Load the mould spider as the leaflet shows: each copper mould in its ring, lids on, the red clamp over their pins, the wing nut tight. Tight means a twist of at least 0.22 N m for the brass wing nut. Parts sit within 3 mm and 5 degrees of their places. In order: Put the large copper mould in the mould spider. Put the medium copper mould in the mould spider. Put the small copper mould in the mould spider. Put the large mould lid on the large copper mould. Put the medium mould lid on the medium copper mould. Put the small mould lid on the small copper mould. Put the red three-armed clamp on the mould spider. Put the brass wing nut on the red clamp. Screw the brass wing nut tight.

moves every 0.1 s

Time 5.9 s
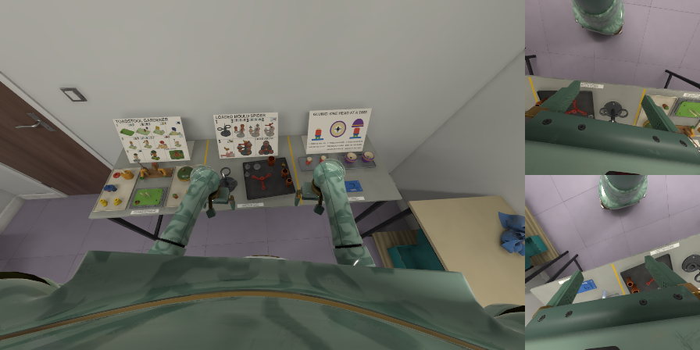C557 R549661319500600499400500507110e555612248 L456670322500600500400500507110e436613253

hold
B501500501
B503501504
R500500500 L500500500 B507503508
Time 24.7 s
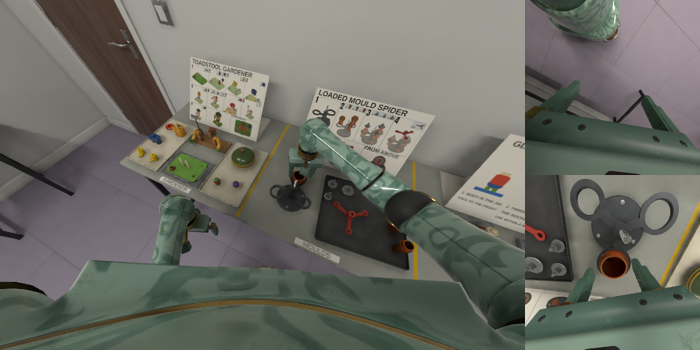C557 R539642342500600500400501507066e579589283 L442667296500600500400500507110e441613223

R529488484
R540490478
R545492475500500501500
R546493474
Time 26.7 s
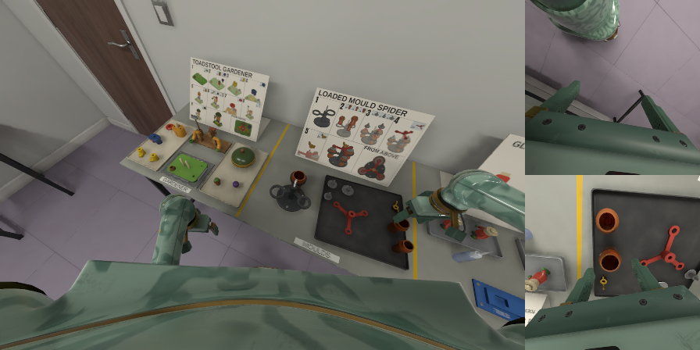C557 R619641296499600501400499507066e634560229 L442667296500600500400500507110e441613224

R500502500
hold
hold
hold
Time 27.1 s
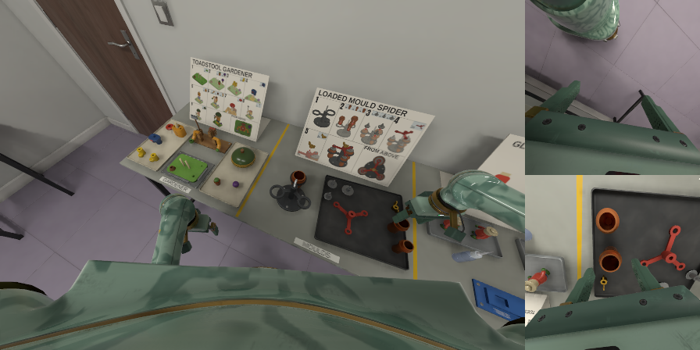C557 R619641296500600500400499507066e633561229 L442667296500600500400500507110e441613224

R501508499499500499500
R502516500
R502517501
R501513500
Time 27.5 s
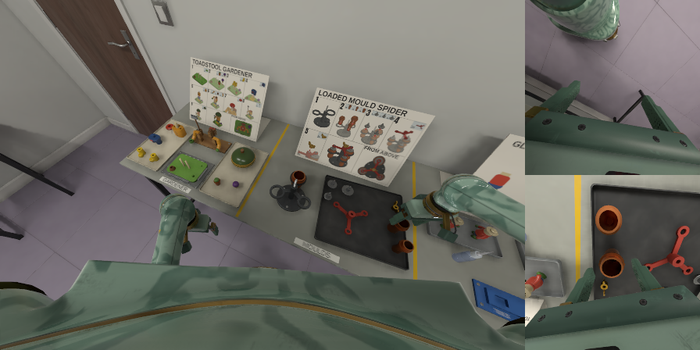C557 R620647296500600499400500507066e632565230 L442667296500600500400500507110e441613224

R500507499
hold
R500500500
R500500500500500500460
R500500500500500500460
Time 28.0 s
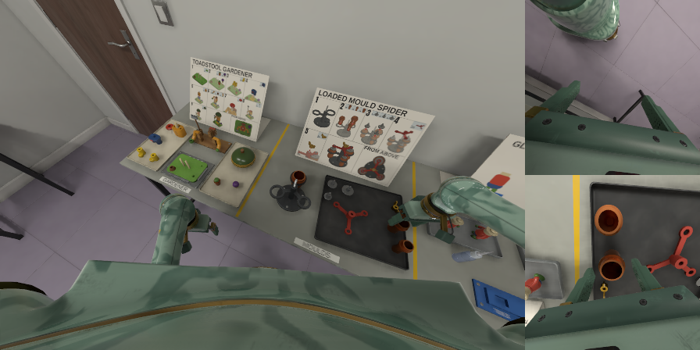C557 R620648296500600499400500507064e631567230 L442667296500600500400500507110e441613224

R500500500500500500460
R500500500500500500461
hold
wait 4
R498491500
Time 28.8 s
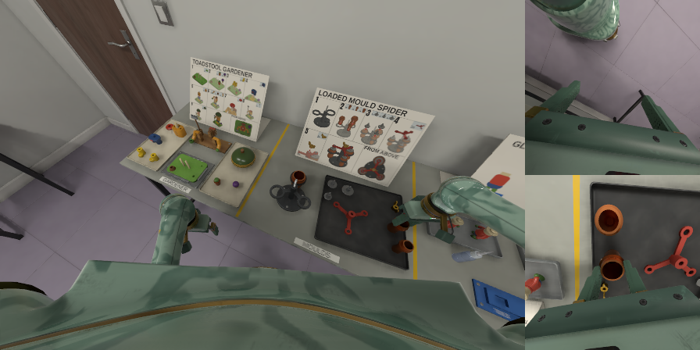C557 R620648296500600499400500507039e631567230 L442667296500600500400500507110e441613224

R493483502
R477480508
R460482512
R451483514501502500500
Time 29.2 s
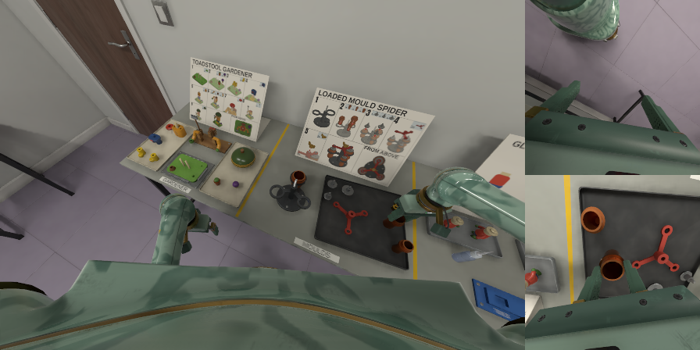C557 R611642299501600499400501507039e631567232 L442667296500600500400500507110e441613224

R448484514501505501500
R447485512501507501500
R446484510500507501500e482524525
R446484509500508500500
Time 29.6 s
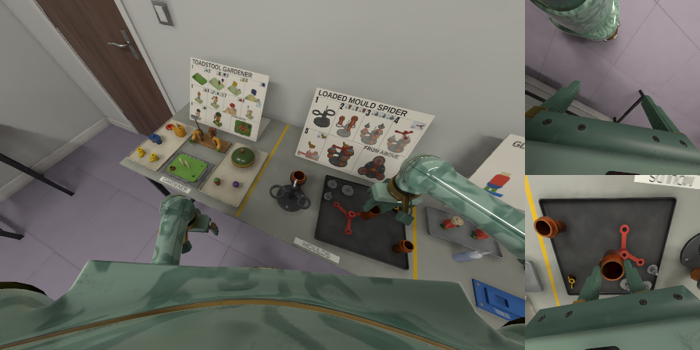C557 R589635304500600500401500516039e625576242 L442667296500600500400500507110e441613224

R446484508500509500500
R445483506500509501500
R445484504500509501500
R446484504500509501500e473510536
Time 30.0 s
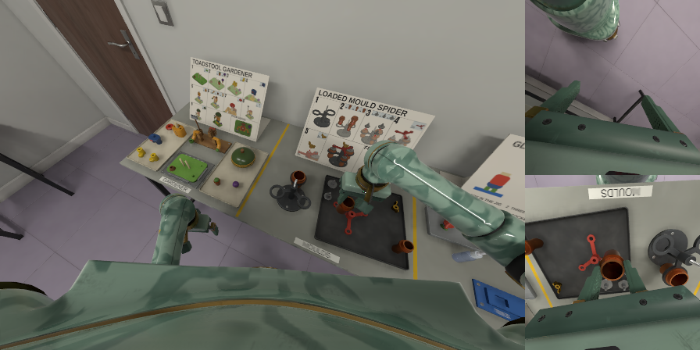C557 R565629307500600500404500529039e616582256 L442667296500600500400500507110e441613224

R446485504500509501500e470508537
R445486505500509500500e467504539
R445488508500508500500
R447491514500506501500
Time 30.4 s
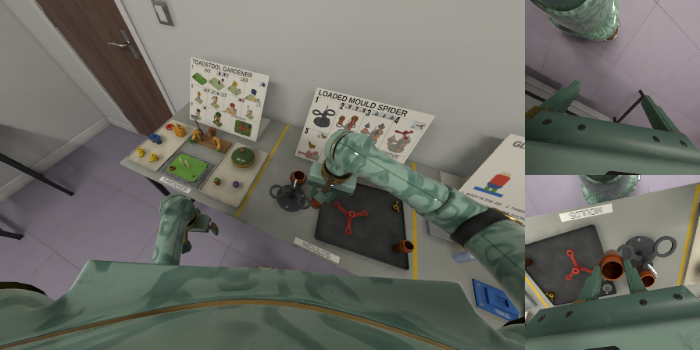C557 R542623310501600500409501540039e602584274 L442667296500600500400500507110e441613223

R449494520500505501500e456501532
R451499527
R455503531
R464505530
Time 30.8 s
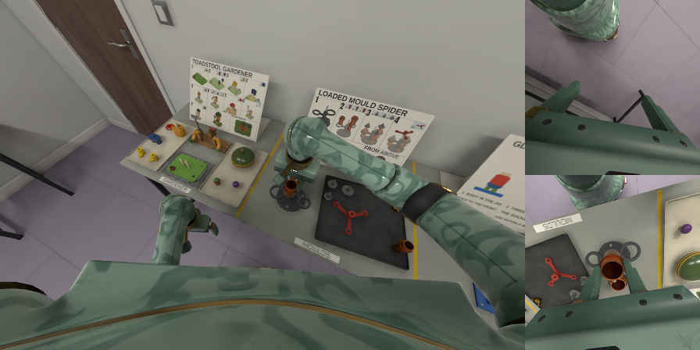C557 R522623321501600499410501544039e582584286 L442667296500600500400500507110e441613223

R474506525
R487508515
R496509506
R501507500e498508493
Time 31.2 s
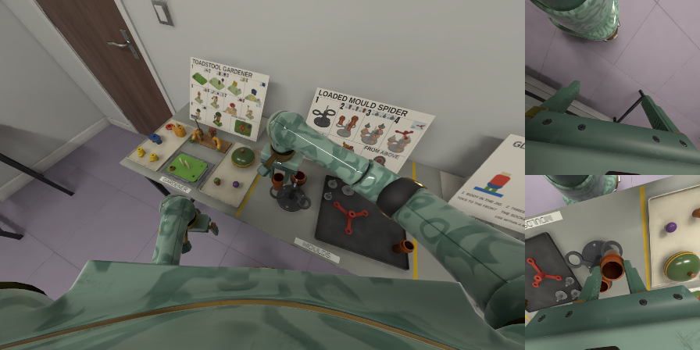C557 R515626328501600500410501544039e573585288 L442667296500600500400500507110e441613223

hold
R501500500
R500500500
hold
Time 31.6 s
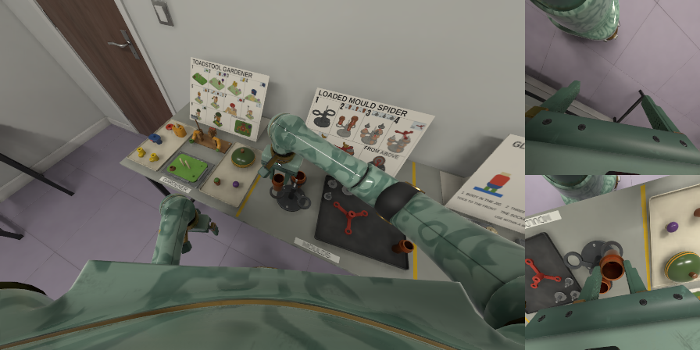C557 R515628328500600500410500544039e572586287 L442667296500600500400500507110e441613223

hold
hold
R501505500
R501511500499500501500
R501515499
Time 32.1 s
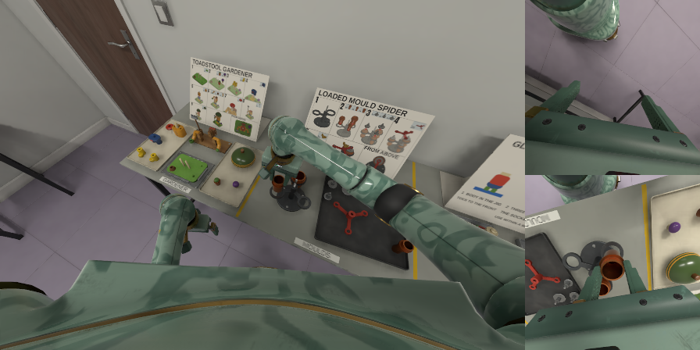C557 R515630328500600499410500544039e572587286 L442667296500600500400500507110e441613224

R500517499
R500519500
R500521500
R500521499
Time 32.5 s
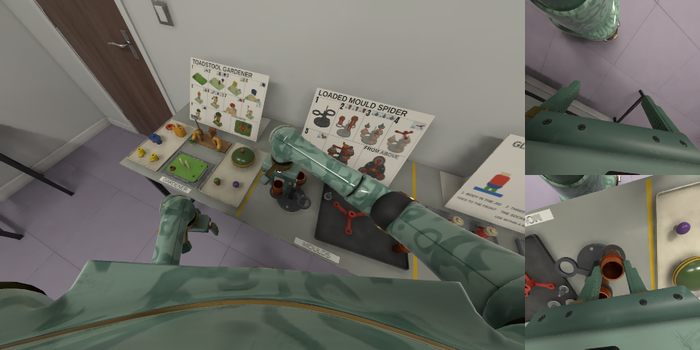C557 R515639328499600499410500544039e571591283 L442667296500600500400500507110e441613224

R499519499
R500515500
R500509500
R500504500
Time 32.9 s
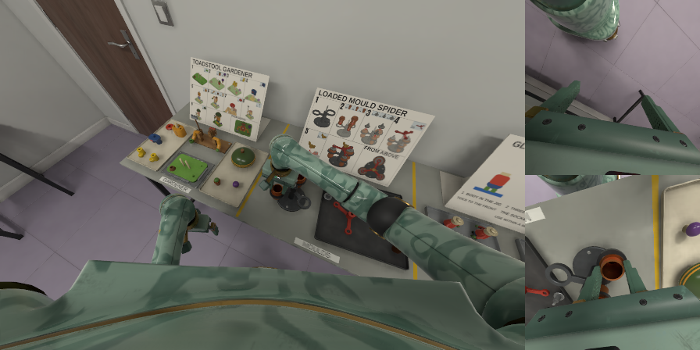C557 R515646328499600499410500544039e570593281 L442667296500600500400500507110e441613223

hold
hold
R500499499500500500515
hold
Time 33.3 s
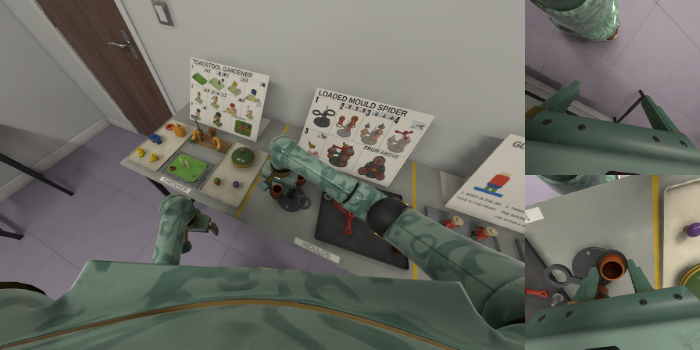C557 R515646328499600499410500544054e569593281 L442667296500600500400500507110e441613224

hold
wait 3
R501498500500500500504
R503492498
R509486495
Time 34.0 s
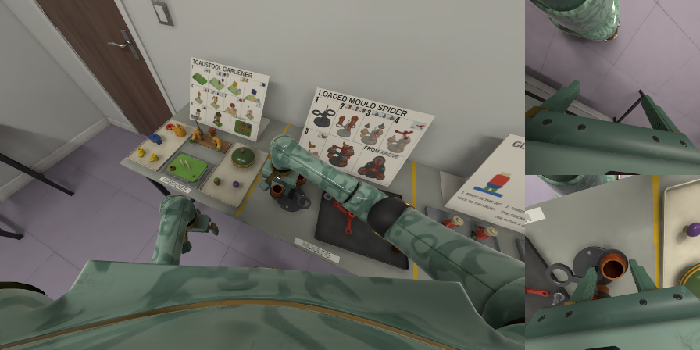C557 R516645328499600499410500544058e570593281 L442667296500600500400500507110e441613223

R523485487
R537488480
R546491475500500500500
R549492473e548499475
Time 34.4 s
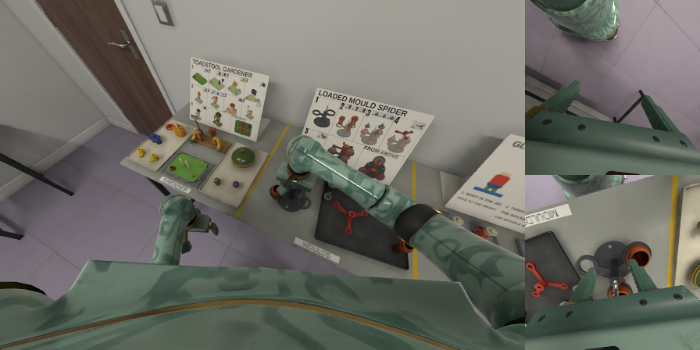C557 R529639321499600500410499544058e586592276 L442667296500600500400500507110e441613224

R549494473500500499500e546497472
R550495473e545492470
R550496474e544488468
R550498475
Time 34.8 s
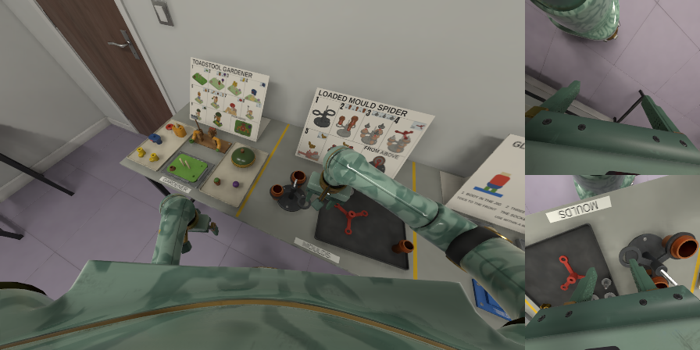C557 R550637309500600501410499544058e605590262 L442667296500600500400500507110e441613224

R551501477
R552503478
R553505479
R552505480
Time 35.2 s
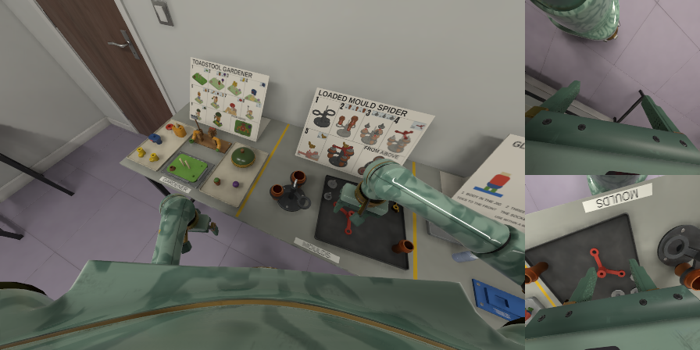C557 R572638299500600500410500544058e621580246 L442667296500600500400500507110e441613224

R551504479
R550503477e525462467
R550503475
R550502475
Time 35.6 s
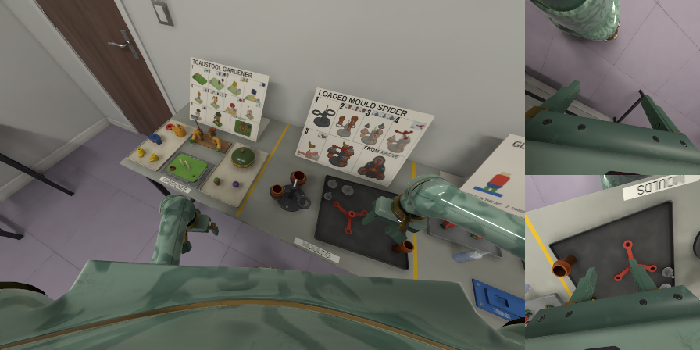C557 R593639289500600500410500544058e632564232 L442667296500600500400500507110e441613224

R549502475499501500500
R545501477
R536500482
R527501486
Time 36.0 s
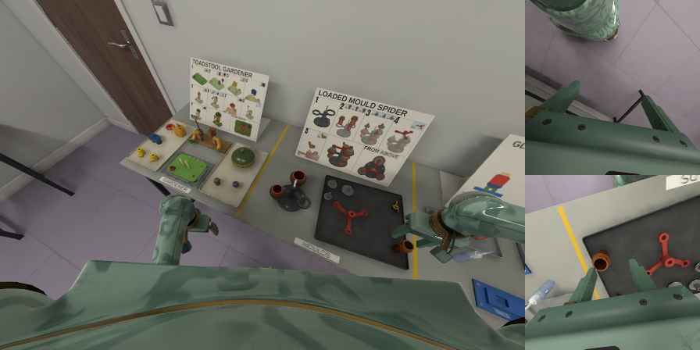C557 R612640280500600500410500545058e637540229 L442667296500600500400500507110e441613224

R515502492500500500500
R504502497
R500502499
hold
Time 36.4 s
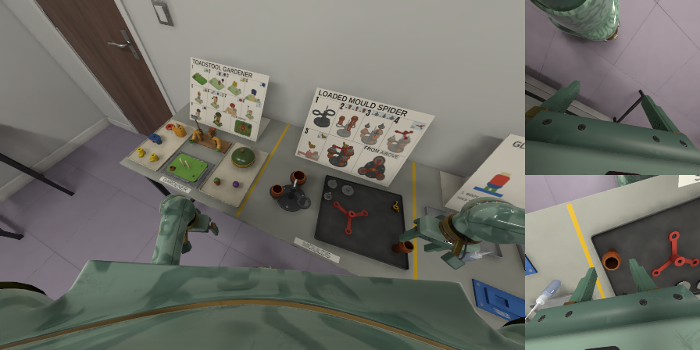C557 R616641278500600500410500545058e637537229 L442667296500600500400500507110e441613224

hold
hold
R500508500
R501517500
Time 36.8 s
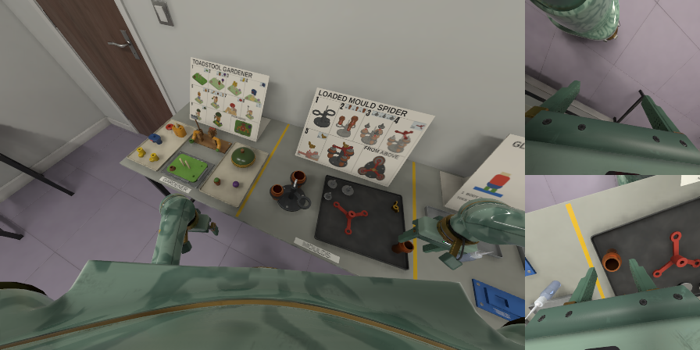C557 R616643278500600500410500544058e638538229 L442667296500600500400500507110e441613224

R501518500
R500514500
R500508500
hold
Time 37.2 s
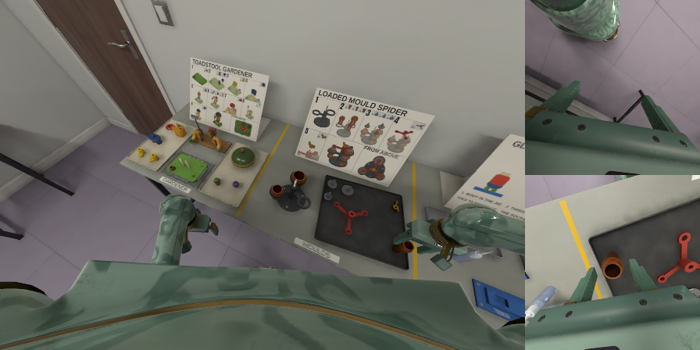C557 R616648278500600500410500545058e637545228 L442667296500600500400500507110e441613224

hold
R500499500500500500460
R500500500500500500460
R499500500500500500460
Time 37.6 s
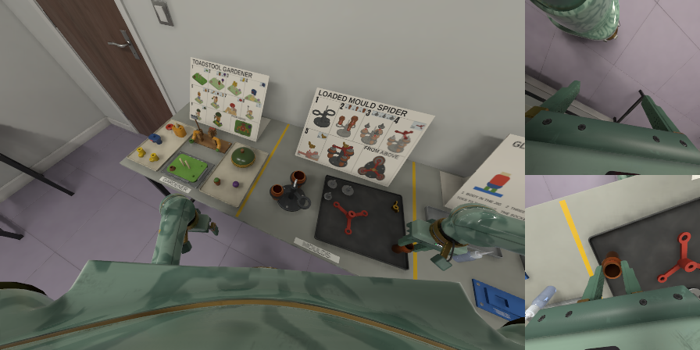C557 R616648278500600500410500544031e637545228 L442667296500600500400500507110e441613224

R499500500500500500469
R500500500
hold
hold
R498492500
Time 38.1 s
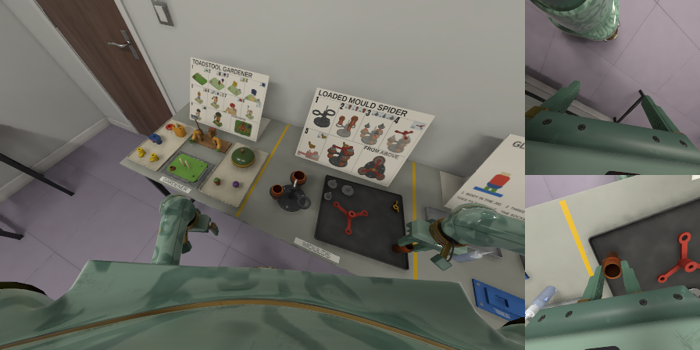C557 R616648278500600500410500545031e637545228 L442667296500600500400500507110e441613224

R494484502
R480481510
R465483517500500499500
R456485522
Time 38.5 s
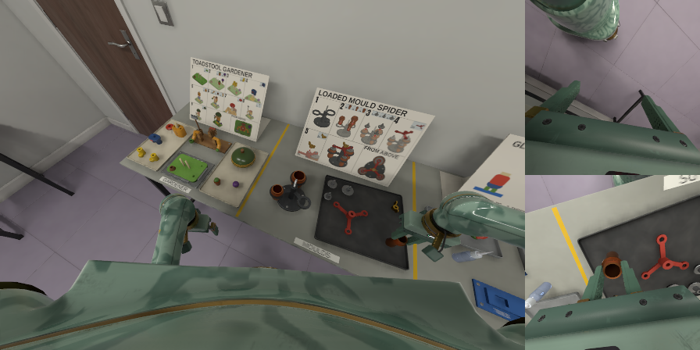C557 R606641283501600499411501545031e637547228 L442667296500600500400500507110e441613224

R453486524
R453487524
R452487523
R452488523501500500500
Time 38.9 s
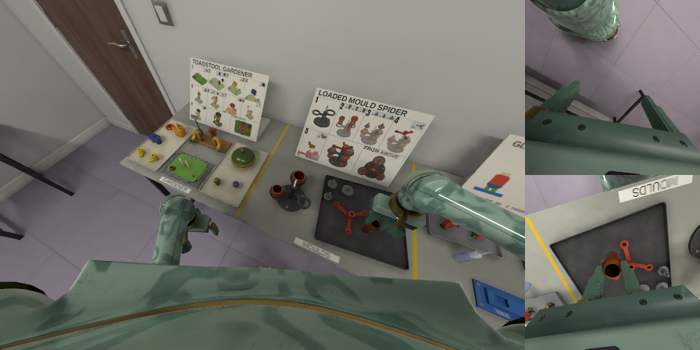C557 R586636293501600500411501545031e630568235 L442667296500600500400500507110e441613224

R452488523
R452488523
R452487523
R452488522
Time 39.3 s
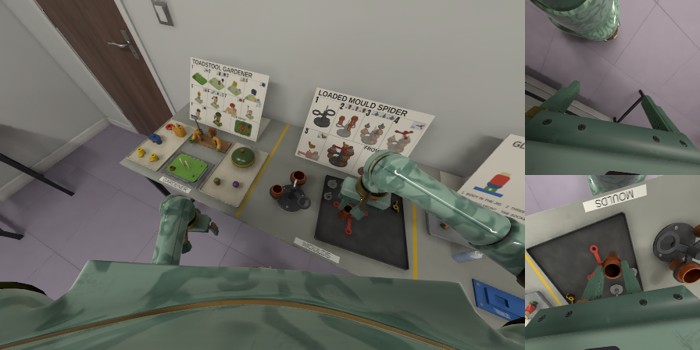C557 R565631303501600500411501545031e619581252 L442667296500600500400500507110e441613223

R451488522
R451488522501499501500e464510541
R454488522e463507538
R460490519e467503532
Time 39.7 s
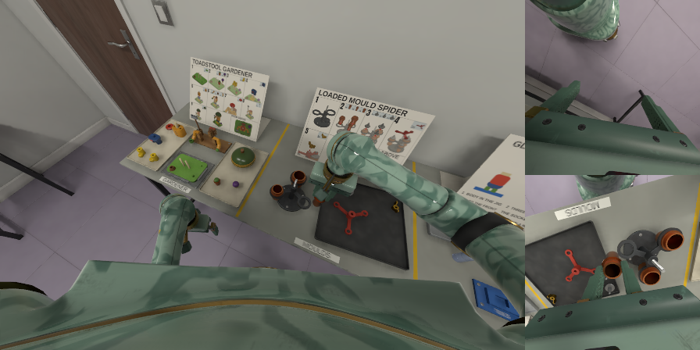C557 R545626313501600500410500544031e604585270 L442667296500600500400500507110e441613223

R468493515e473500524
R482501507
R494507501
R500506499
